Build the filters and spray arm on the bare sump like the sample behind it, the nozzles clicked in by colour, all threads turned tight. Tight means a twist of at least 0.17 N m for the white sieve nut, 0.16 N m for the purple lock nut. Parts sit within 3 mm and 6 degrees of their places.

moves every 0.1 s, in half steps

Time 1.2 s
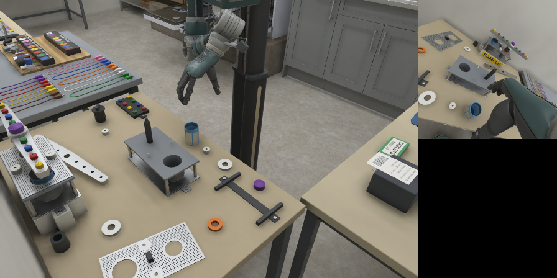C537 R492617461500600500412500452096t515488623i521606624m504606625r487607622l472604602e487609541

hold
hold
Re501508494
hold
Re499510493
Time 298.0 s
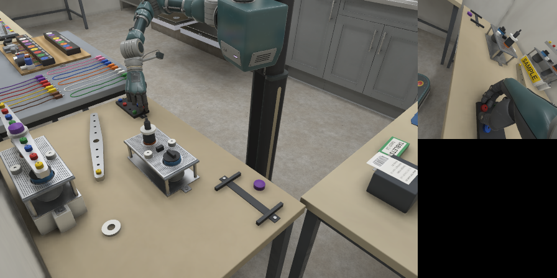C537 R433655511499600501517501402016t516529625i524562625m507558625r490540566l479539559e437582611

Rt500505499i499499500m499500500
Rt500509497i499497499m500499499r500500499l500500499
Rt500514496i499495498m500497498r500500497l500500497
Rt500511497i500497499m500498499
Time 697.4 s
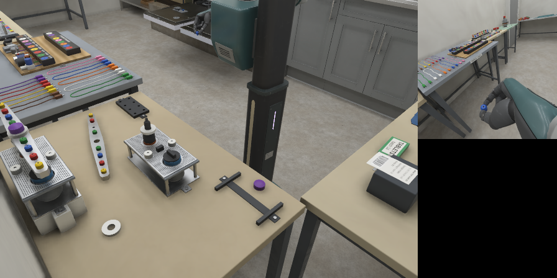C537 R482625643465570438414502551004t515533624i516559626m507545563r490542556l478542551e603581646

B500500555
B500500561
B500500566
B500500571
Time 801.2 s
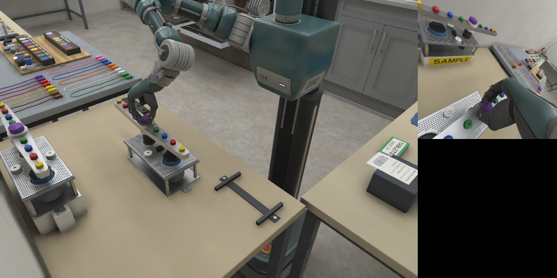C537 R452621437499600498405499530019t521531624i524562625m507570626r490543556l478542551e450550506

Rt497506498i499499499m499492498
Rt497504499i499500500m499493498
Rt498503500m500496499
Rt499501500i500498500m501500500
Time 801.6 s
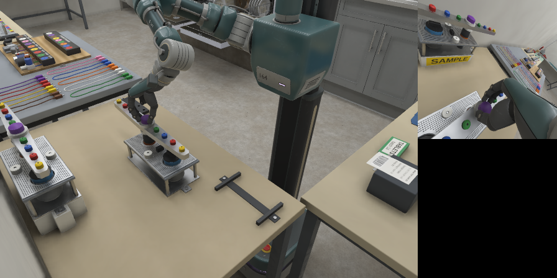C537 R452621439499600498405499531023t524529624i524565625m506569626r490543556l478542551e450550506

Rt498501500i500498500m500502500
Rt497501499i500499499m500503500
Rt496500499i500500499m500503500
Rt497499499i500500499m500503500
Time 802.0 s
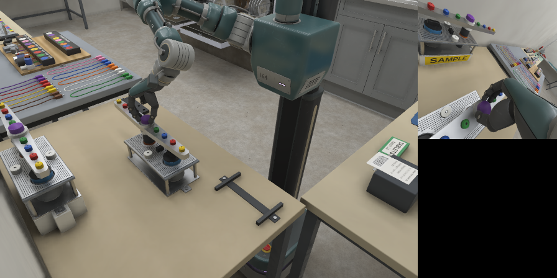C537 R452621439499600499405500531028t524527624i525566625m507572626r490543556l478542551e450550506

Rt494493500i499508500m500507500r500499502l500499501
Rt491491500i499510500m500504499r500498506l501498505
R506500501502500499500t490491500i498510500m500502499r500498504l500498503
Rt495495500i499504500m500499499r500497504l501498506
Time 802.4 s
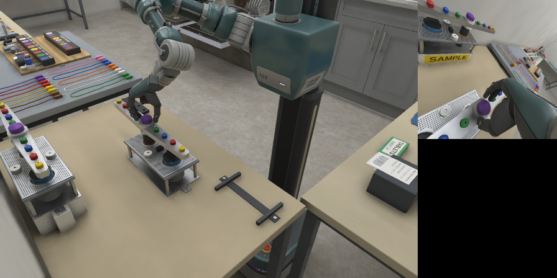C537 R453621440500600500405500531044t515518624i524577625m507576626r490541560l478540555e450550506

R503496498500496500500t499499500i499500500r500498504
R502490499500484500500i500498500
R503486500500462500500t501502500l500500502
R504484502500428500500r500500502
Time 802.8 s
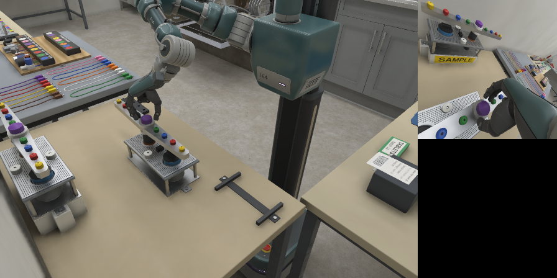C537 R453619439500600500401500513042t515518624i523575625m507576625r490539564l478539559e450549509

R504488502499404498500e499518601
R504492502499394498500e501532614
R504504502500404500500r500501501e503540603
R503516500498428501500
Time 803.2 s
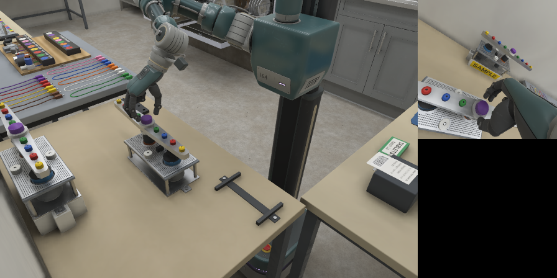C537 R453619440500600500416500447042t515518624i523575625m507576625r490540566l478539559e450555530

R503522498497456500500
R503514498
R503504500500496500500
hold
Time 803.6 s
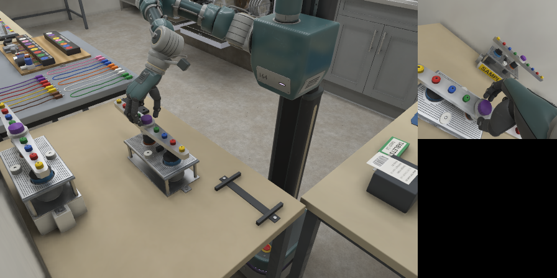C537 R453621439500600500423500436042t515519624i523575625m507576625r490540566l478539559e450559535

hold
R503500500500502500500t500504500i500496500m500495500
R503500500500506500500t500509500i500490500m500489500
R503500498500510500500t500505500i500498500m500497500
R503498498500516500500t502523494i499489497m499490496r500500498l501500499
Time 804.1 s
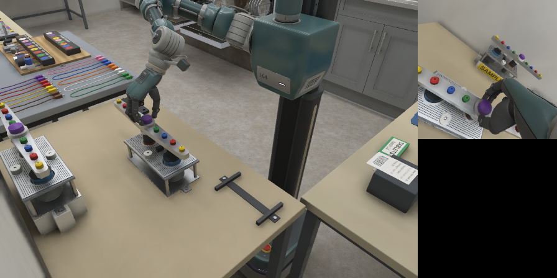C537 R453621439500600500421500439030t515525624i524570625m507570626r490540566l478539559e450559534

R504498499500532500500t505540482i498480493m499482491r500500497l501500497
R503498500500546500500t508550470i497473489m499474487e498478456
R502498499501554502500t508548472m499475488r500500497
R502496499501556502500t511550470i495472489m497471486r500500497l501501498
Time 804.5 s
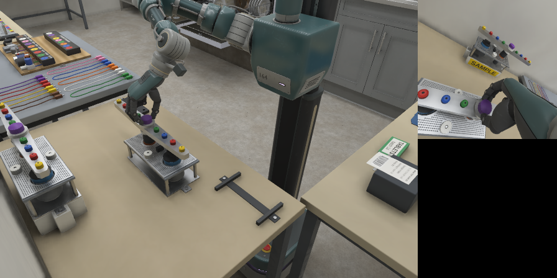C537 R453622439500600499407500464024t511529623i525567624m511569624r490540563l479539556e449555526

R502496499501556502500t513548472i495474490m494472487l501501498
R501496502501556502500t516542478i495479493m496476490r500500497l500501498
R501496502500556500500t518537483i495483494m501482493l500500498e504484443
R503496500500554500500t519530488i495486495m504488495r500501497l500500498
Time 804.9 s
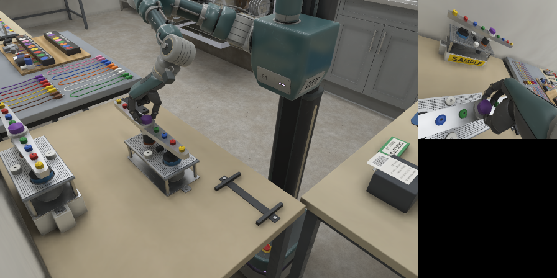C537 R453622439500600499400500502021t505530622i526566625m503565624r490540560l479540554e449552514

R503496498500536500500t519522493i496488496m503492497l500501498
R503498495500514500500t517514497i497492498m502499500r500501497l500501498
R502498493t514509498i497493498m501501500
Rt512508498i498494498r499501499l500501499
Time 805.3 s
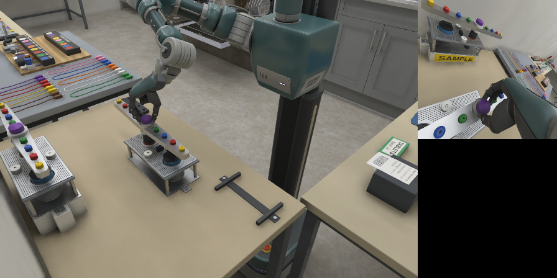C537 R453622440500600500402500518024t511528624i524569625m506565624r491541557l479541551e450551510

Rt508508499i499494499
Rt501503500i500498500m500499500r500500501
R502498496t498501500i501500500m500499500l500499501
Rt499500499i500501500m500501500
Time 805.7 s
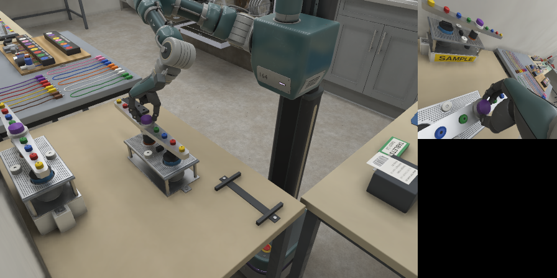C537 R453621440500600500402500518027t511526624i524569625m505567625r490541557l478542551e450551509

Rt500499500i500502500
Rt501499500i500503500m500502500
Rt501494500i500506500m500505500r500500501l501500501
Rt503491500i500506500m501508500r500500502l501498503
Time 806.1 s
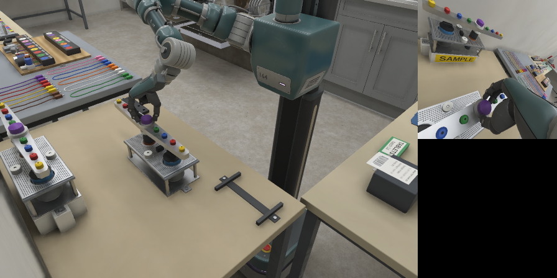C537 R453621439500600500402500518033t511524624i524573625m505570625r490541557l478541552e450551509

Rt504493500i500503500m501508500r500499506l501499505
Rt503497500m501503500
Rr500500503l500499503
R503498500t501501501r500500502l500500502
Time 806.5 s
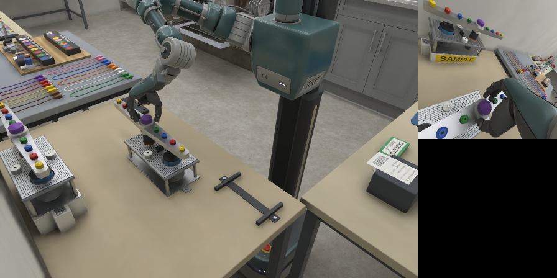C537 R453621439500600500402500518044t514517624i524576625m506576625r491540563l479539557e450551509

R503494500r500500502l500500502
R503478500
R501464502500498500500r499500502
R488470514500486500500l500500501
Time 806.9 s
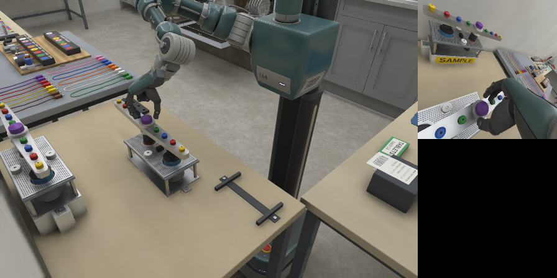C537 R453619439500600500402500517043t515518625i524576625m507576625r491540565l479539559e450549511

R475486530500472500500
R467496542500464500500
R465498543500462500500
R467500542500462500500e510530597
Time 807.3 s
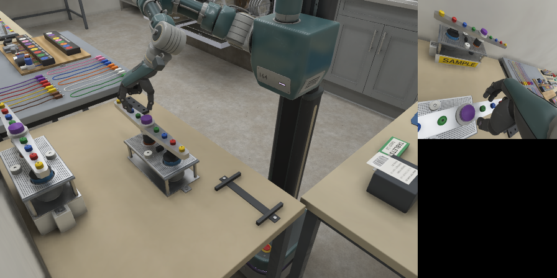C537 R446616447500600500400500494043t515518625i524576625m507576625r490540566l478539560e450554528

R467500539500462500500
R467498539500462500500
R466500540500462500500
R467500542500462500500
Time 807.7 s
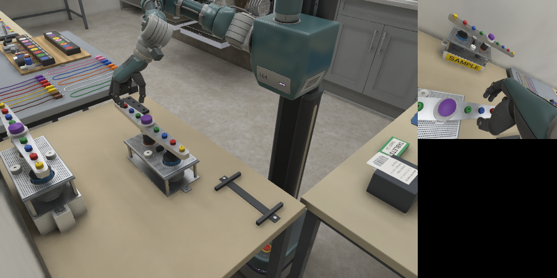C537 R438616455500600500405500468043t515518625i524576625m507576625r490540566l478539560e454561547

R467502542500462500500
R466502540498462501500
R467504539498462501500
R473512534498468501500
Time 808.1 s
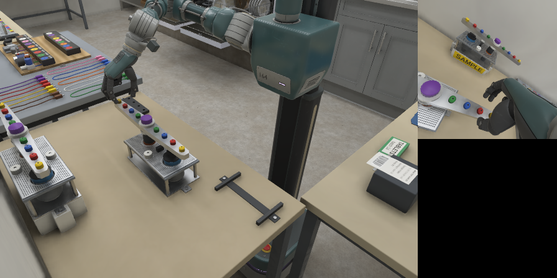C537 R430616464500600500418500443043t515518625i524576625m507576625r490540566l478539560e460572561

R482518525500476500500
R492514512500486500500
hold
hold
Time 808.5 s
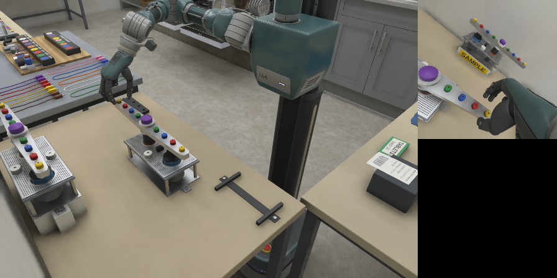C537 R428619467500600499425500434043t515518625i524576625m507576625r490540566l478539560e462576565

R503498500
R503500500
R501512502
R501524502
R501532502
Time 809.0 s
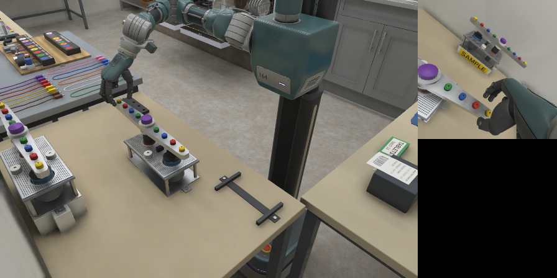C537 R427621467500600499425500434043t515518625i524576625m507576625r490540566l478539560e463576566

R503532500
R503526500
R503518500
hold
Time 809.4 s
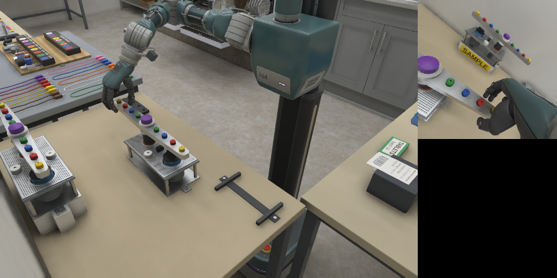C537 R427627468500600500425500434043t515518625i524576625m507576625r490540566l478539560e462577566

hold
hold
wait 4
Rt500506500i500495500m500496501
hold
